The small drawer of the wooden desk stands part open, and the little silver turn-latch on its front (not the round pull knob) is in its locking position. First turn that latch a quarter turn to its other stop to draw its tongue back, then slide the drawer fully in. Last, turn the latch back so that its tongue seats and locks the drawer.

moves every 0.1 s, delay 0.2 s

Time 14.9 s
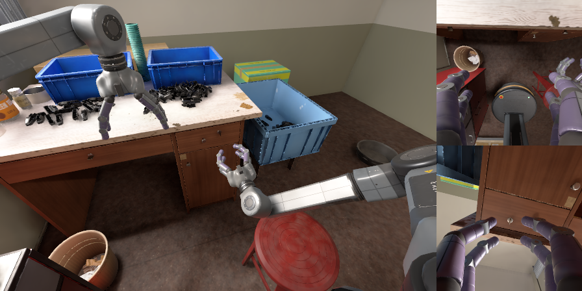C541 R511638397470500596408526471047t522467676i522533676m478532676r478468676e612572314 L434581368500600500595500530151t522588676i522412676m478412676r478588676e383530276

hold
hold
hold
hold
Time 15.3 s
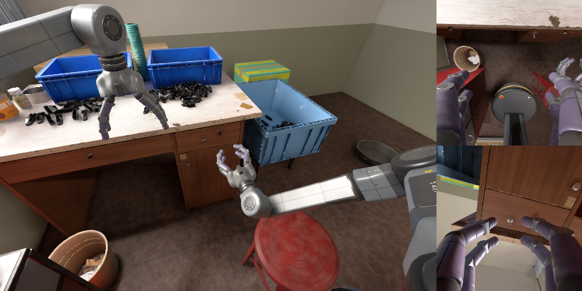C541 R511638398470500596408526472046t522468676i522533676m478532676r478468676e612572314 L434581368500600500595500530151t522588676i522412676m478412676r478588676e383530276

hold
hold
hold
hold
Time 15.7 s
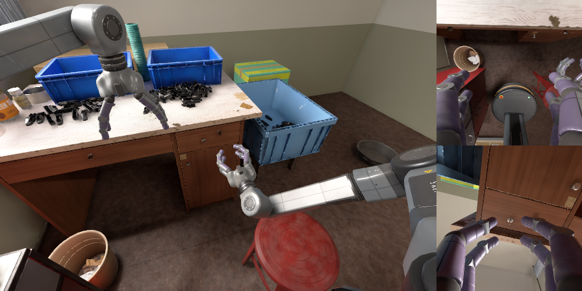C541 R511638398470500596408526472046t522468676i522533676m478532676r478468676e612572314 L434581368500600500595500530151t522588676i522412676m478412676r478588676e383530276

done
